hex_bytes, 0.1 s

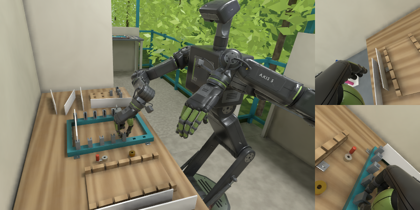R -123 538 783, -2 100 2, -92 -1 -38, 6, tips 16 30 124, 16 59 126, 6 45 64, -10 42 58, -22 42 52. L 136 328 549, 1 100 0, 80 -1 61, 96, tips 15 12 123, 21 -106 124, 4 -106 125, -13 -107 122, -28 -104 102. Base. Camera 1434, 3 43 90, 100 -7 0

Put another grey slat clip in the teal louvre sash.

800800800800800800E587FF7E380280081D801800800800800800800800800800800800800800800800000800800800800800800800800800800800800800800800800800800
